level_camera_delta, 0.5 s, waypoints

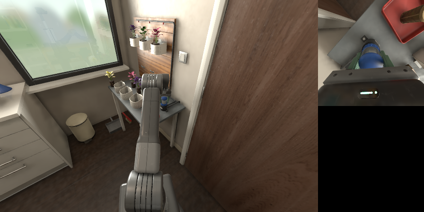R 46 628 861, 0 100 0, -100 0 -3, 56. Camera 715, 0 62 79, 100 0 0

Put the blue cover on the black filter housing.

R500502499500637500492
